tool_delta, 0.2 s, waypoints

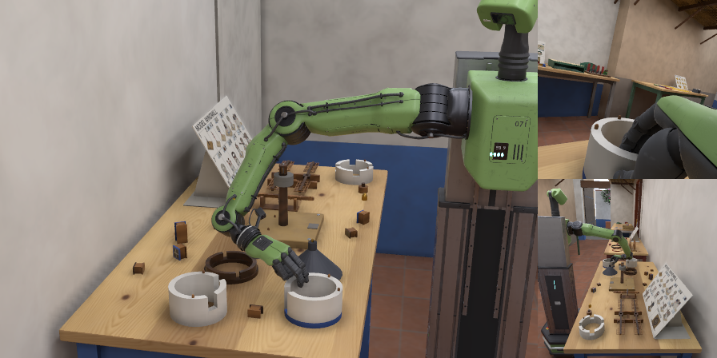R 65 785 1494, 57 81 -12, 44 -42 -79, 12, tips 16 35 124, 23 64 125, 7 60 126, -10 41 57. Base. Camera 1643, 0 34 94, 100 0 0

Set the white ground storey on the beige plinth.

R505507488499501500488t500513496i500495499m499492497r500502499 B501500500
